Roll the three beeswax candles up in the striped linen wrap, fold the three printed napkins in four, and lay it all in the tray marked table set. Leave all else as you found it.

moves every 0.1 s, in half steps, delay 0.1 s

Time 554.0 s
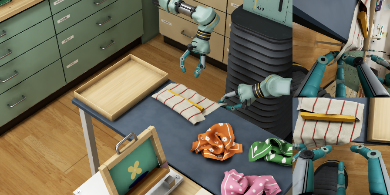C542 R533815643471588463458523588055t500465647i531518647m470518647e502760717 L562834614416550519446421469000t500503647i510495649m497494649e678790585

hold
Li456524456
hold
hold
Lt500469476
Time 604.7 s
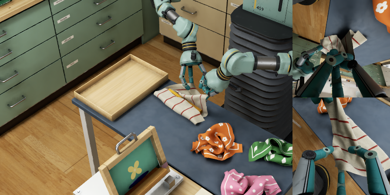C542 R532818622507572431410535528042t500470647i524514647m475515647e501769727 L541803593460587530513538409032t500481634i496522634m530500627e634757584

R501498506t500505500i496498500m505497500
R502498508t500505500i496498500
R502498508t500505500i496497500m504498500
R502500508t500505500i496497500m505497500
R501500506t500505500i496497500
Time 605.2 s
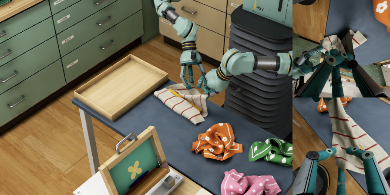C542 R532818623507572431410535528028t500478647i519511647m481511647e501769728 L541803593460587530513538409032t500481634i496522634m530500627e634757584

R501500506t500505500i496498500m505497500
R501498506t500505500i495498500m505497500
R502498508t500505500i495498500m505497500
R502498508t500505500i495497500m505497500
R502500508t500505500i495497500m505497500
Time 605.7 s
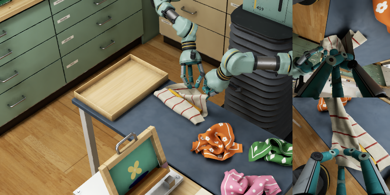C542 R532818624507572431410535528013t500486647i512507647m487507647e501770729 L541803593460587530513538409032t500481634i496522634m530500627e634757584

Rt500505500i495497500m505497500
Rt500505500i495497500m505497500
R502498503t500505500i495497500m505497500
Rt500505500i495497499m506497499
Rt500507499i493496499m507496498
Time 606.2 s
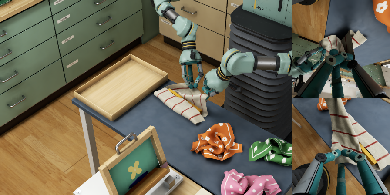C542 R532819625507572431410535528002t500491648i507504648m492505649e501770730 L541803593460587530513538409032t500481634i496522634m530500627e634757584

Rt500508499m504498498
Rt500507497i492496496m509494495
Rt500513493i484491490m519489489
Rt500519489i477486483m527484482
Rt500521488i475486481m528483480
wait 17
Rm528483480
hold
hold
hold
hold
hold
hold
hold
hold
hold
hold
hold
R501496502501502497500e500496496
R495492507504506491500e497486502
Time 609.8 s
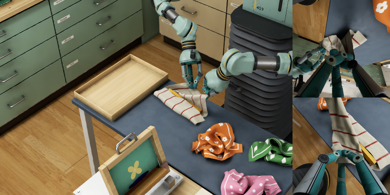C542 R532819625507572431410535528000t500494648i505503649m492505650e501770730 L541803593460587530513538409032t500481634i496522634m530500627e634757584

R488486511508512482500e494482510
R484480516509514475500
R483478519511516471500
R482478517510516469500
R480478518512516468500
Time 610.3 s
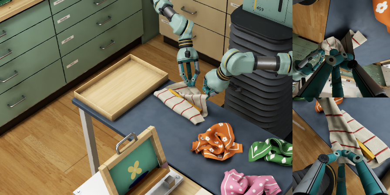C542 R530817627511575434417544536000t500494648i505503649m492506650e500767732 L541803593460587530513538409032t500481634i496522634m530500627e634757584

R482480517512516468500
R484480516512516468500
R485482515513516470500
R485484515511516471500
R486484512514518472500 L503498501503496496500
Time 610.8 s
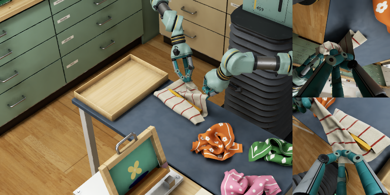C542 R526813630520577439433556549000t500494648i505503649m492506650e500765735 L541803593460587530513538408032t500481634i496522634m530500627e634757584

R486486512516520475500 L503498501504494495500
R487486510519522476500 L501496502507490492500
R489486509520522478500 L501496502507490492500
R489486509520522478500 L500498500507490492500
R488486507518522479500 L500498500507490492500
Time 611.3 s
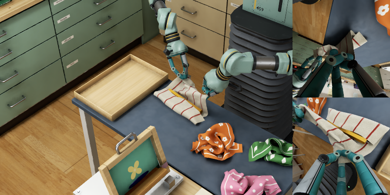C542 R522811633527579445454560565000t500494648i505503649m492506650e500763735 L541803593462587531520541411031t500481634i496522634m530500627e633756585

R485486506518522479500 L499498498507490492500
R487486505519522476500 L500498500507490492500
R487488505519522476500 L499498498507488492500
R487488505520520478500 L499500498507488492500
R488488502520520478500 L499500498507488492500
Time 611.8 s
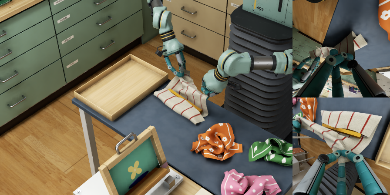C542 R520809634531581451472557577000t500494648i505503649m493506650e499762734 L540804593465588533527543414031t500481634i496522634m530500627e631756586

R488488502520520478500 L499500498507490492500
R488490500520522478500 L499498498507490492500
R488492500518522479500i475486481 L497498499505490493500
L498498501503492494500
R498494501507508492500
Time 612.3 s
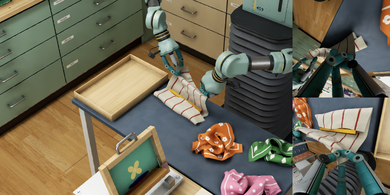C542 R517807634537582457493549587000t500494648i506503649m493506650e500760730 L539804592468588535536545419031t500481634i496522634m530500627e628755587

R501496502
hold
hold
hold
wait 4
L506498503 B501500500
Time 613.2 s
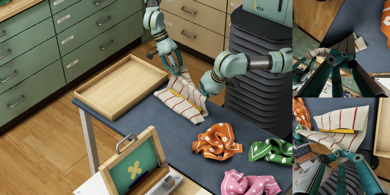C542 R516807634539582458497547588000t500494648i506503649m493506650e500760730 L539804592469588535539545420031t500481634i496522634m530500627e627755587

L510498506 B504500500
L513498511 B506500500
L515498515 B508500500
L520498519 B510500500
L524496523 B512500500
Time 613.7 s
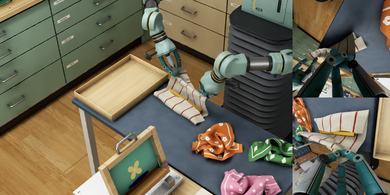C542 R514807632539582458497547588000t500494648i506503649m493506650e498760728 L539804592468588534539545420031t500481634i496522634m530500627e627756585

L526498527 B514500500
R503496501 L529496527 B515500500
L530498529 B515500500
L531498531 B516500500
L533496534 B516500500
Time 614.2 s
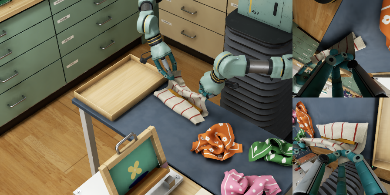C542 R509807627539582458497547588000t500494648i506503649m493506650e493760723 L538804591468588534539545420031t500481634i496522634m530500627e628756577

L532496533 B516500500
L531498531 B515500500
L530498529 B514500500
L529498527 B513500500
L526496527 B512500500
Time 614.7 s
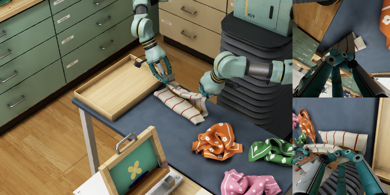C542 R503807620539582458497547588000t500494648i506503649m493506650e487760716 L539804592468588534539545420031t500481634i496522634m530500627e628758567

L524496523 B511500500
L518498520 B509500500
L516498516 B507500500
B504500500
L508496507
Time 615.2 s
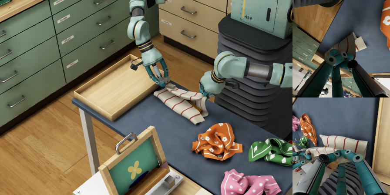C542 R500807617539582458497547588000t500494648i506503649m493506650e484760713 L539804592468588534539545420031t500481634i496522634m530500627e627758564

hold
hold
hold
hold
hold
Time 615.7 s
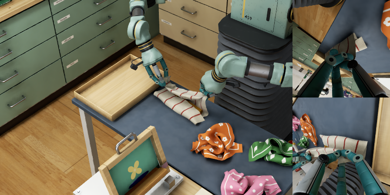C542 R500807617539582458497547588000t500494648i506503649m493506650e484760712 L539804592468588534539545420031t500481634i496522634m530500627e628758563

hold
hold
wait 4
R501498502505508493500 L501498497503496498500
R500498500509514488500 L500498496509490495500
R500498500513520481500 L496500493512488493500
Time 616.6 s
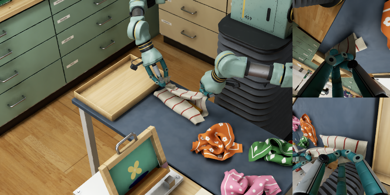C542 R500807617539582458498546589000t500494648i506503649m493506650e484760712 L539804592469588535539545420031t500481634i496522634m530500627e628758563

R500498500515522478500 L495500491514486492500
R500498500515522478500 L495502491516486491500
R500500500515522478500 L495502491516484491500
R500500500516522480500 L496502493515484489500
R499500498516522480500 L496502493513486490500
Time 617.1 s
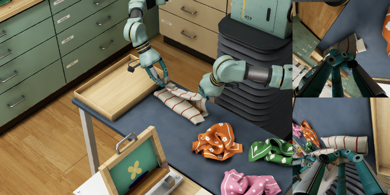C542 R500807617544580460517536592000t500494648i506503649m493507650e484761711 L538805591470586540549550429031t500481634i496522634m530500627e626760564

R499498498516524480500 L496500493514486492500
R500498500515524478500 L496500493514486492500
R498498501515524478500 L495500491514486492500
R498500501515522478500 L495500491514486492500
R498500501515522478500 L495500491514486492500
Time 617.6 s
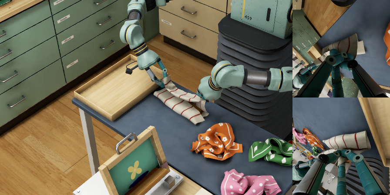C542 R499808617550578461536522591000t500494648i506503649m493507650e485762709 L537805589471584546559553439032t500481634i496522634m530500627e624761565

R499500498515522478500 L495502491514484492500
R499498498515522478500 L496502493515484489500
R500498500515522478500 L496502493515486489500
R500498500516522480500 L498500492515486489500
R500500500516522480500 L498500492514486492500
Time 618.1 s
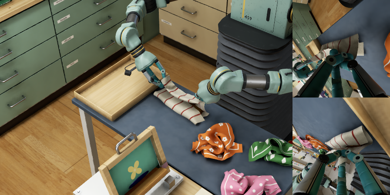C542 R499808616556574461552505585000t500494648i506503649m493507650e485763707 L535806587471581551568555451032t500481634i496522634m530500627e623763565

R500500500516524480500 L498500492514486492500
R500500500515524478500 L496502493514486492500
R500500500515524478500 L495502491514486492500
R498500501515522478500 L495502491514484492500
R500500500515522478500 L496500493514484492500
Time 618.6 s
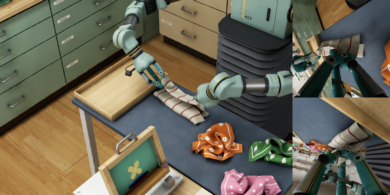C542 R498808616560569460565487575000t500494648i506503649m493507650e485765707 L534807585471577556575555464032t500481634i496522634m530500627e621764566

R500498500515522478500 L496500493514484492500
R500498500515522478500 L496502493513486490500
R501498502515522478500 L496502493515486489500
R498500501516524480500 L496502493516486491500
R498500501516524480500 L498500492514486492500
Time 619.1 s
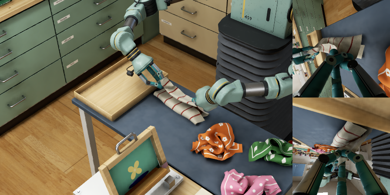C542 R498809616564564458572469562000t500494648i506503649m494507650e486767707 L533807584469573560582553477032t500481634i496522634m530500627e619766567

R500500500515524478500 L498500492514486492500
R501498502515522478500 L498500492514486492500
R501500502515522478500 L496502493516484491500
R501498502516520480500 L496502493514486492500
R500498500512516484500 L500500496510490494500
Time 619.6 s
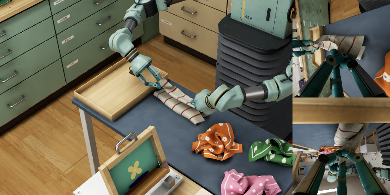C542 R497809616566559454575452546000t500494648i506503649m494507650e486769708 L531808582467569565586550491032t500481634i496522634m530500627e618767568

L501498497
R503498501
hold
L504498503
hold
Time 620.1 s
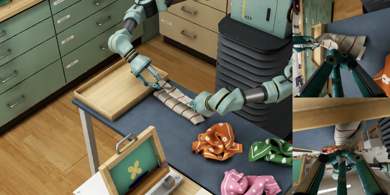C542 R497809616567557452574445538000t500494648i506503649m494507650e486770709 L531808581466566566588548497032t500481634i496522634m530500627e617768569

hold
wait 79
R504496503
R507496505 L507496505 B502500500
R509496509 L509496509 B504500500
R513498511 L513498511 B507500500
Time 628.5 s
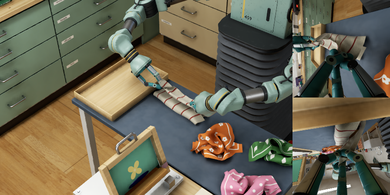C542 R497809616567557452574445538000t500494648i507502649m494508650e486770709 L531808581466567566588548497032t500481634i496522634m530500627e617768568

R515498515 L515500515 B509500500
R520498519 L520498519 B510500500
R522498522 L523498524 B512500500
R526496527 L527496528 B513500500
R527496528 L530496529 B514500500
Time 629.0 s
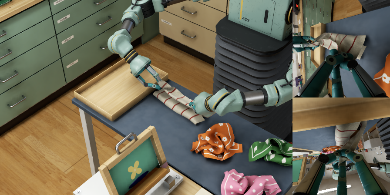C542 R496809615567557452574445538000t500494648i507502649m494508650e482770709 L530808581466567566588548497032t500481634i496522634m530500627e618769563

R530496529 L531498531 B515500500
R532496533 L531496531 B516500500
R532498533 L531498531 B517500500
R532498533 L532498533 B516500500
R531498531 L532498533 B516500500
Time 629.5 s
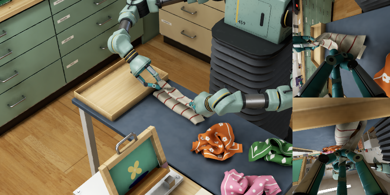C542 R496809615567557452574445538000t500494648i507502649m494508650e476771711 L530808581466567566588548497032t500481634i496522634m530500627e620772555

R531496531 L532496533 B515500500
R530496529 L530496529 B514500500
R526496527 L528498526 B513500500
R525496525 L525498525 B511500500
R521496521 L521498521 B509500500
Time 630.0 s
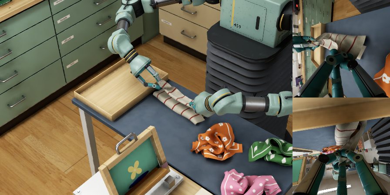C542 R496809615567557452574445538000t500494648i507502649m494508650e471771713 L530808581466567566588548497032t500481634i496522634m530500627e621773548

R519498517 L518496520 B508500500
R515496515 L515496515 B506500500
R510498510 B503500500
L507496505
hold
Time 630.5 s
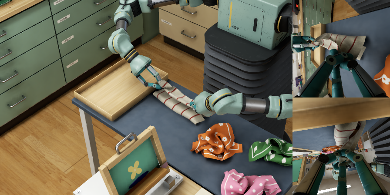C542 R497809615567557452574445538000t500494648i507502649m495508650e468771714 L531808581466567566588548497032t500481634i496522634m530500627e621774545

hold
hold
hold
hold
hold
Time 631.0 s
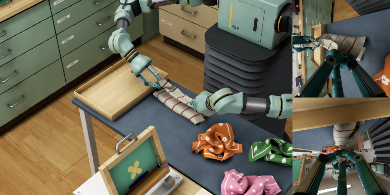C542 R497809616567557452574445538000t500494648i507502649m495508650e468771714 L531808582466567566588548497032t500481634i496522634m530500627e622774545

hold
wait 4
R501500497511502499500 L499502498502496495500
R499502494521504497500 L497506495504494486500
R498504492529506495500 L494510494504490482500
R495504491532506496500 L493512492504490479500
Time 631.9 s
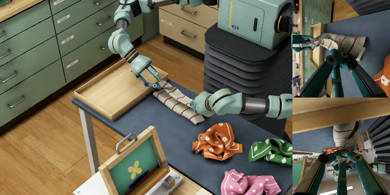C542 R497810615567559455574442533000t500494648i507502649m495508650e468771712 L531809581467567567590545499032t500481634i496522634m530500627e621774545

R497506490534506495500 L493512492504490479500
R497504490535506497500 L492512493504490479500
R497506490534506495500 L492510493504490479500
R497504490534506495500 L492512491505490476500
R497504490534506495500 L491512491505490476500
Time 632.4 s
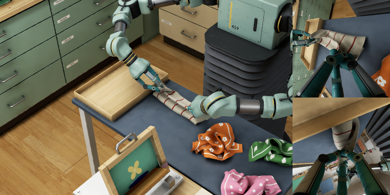C542 R496811614568566467573433516000t500494648i507502649m495508650e467767704 L529812579472569567595531507032t500481634i496522634m530500627e616773546

R495504491535506497500 L491512491504488479500
R495506491535506497500 L492512493504488479500
R497506490534506495500 L493512492504490479500
R497506490534506495500 L493510492504490479500
R497506490534506495500 L493510492504490479500
